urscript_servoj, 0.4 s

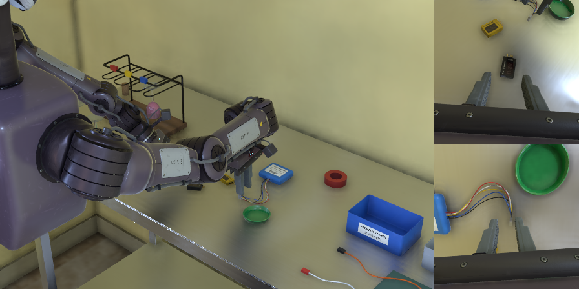R joints 62 -3 -25 27 -67 -69 166, 651 -66 40, 7 0 -100, -99 -12 -7, 24. L joints 88 41 -125 88 -11 8 -92, 589 99 41, 35 -59 -73, -81 -58 9, 45. Torso joints 839. Camera -547 -1046 1067, 64 58 -50, 66 -75 -1
servoj([1.0764, -0.0573, -0.4369, 0.4647, -1.1747, -1.2039, 2.8903]) # right
rq_move(198) # right
servoj([1.5388, 0.7241, -2.1844, 1.5347, -0.1897, 0.1476, -1.6050]) # left
rq_move(150) # left
set_torso([0.839])

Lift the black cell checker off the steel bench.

servoj([1.1474, -0.1084, -0.3530, 0.2778, -1.0465, -1.2520, 2.7543]) # right
servoj([1.5028, 0.7290, -2.1642, 1.5224, -0.1613, 0.1463, -1.7541]) # left
set_torso([0.841])
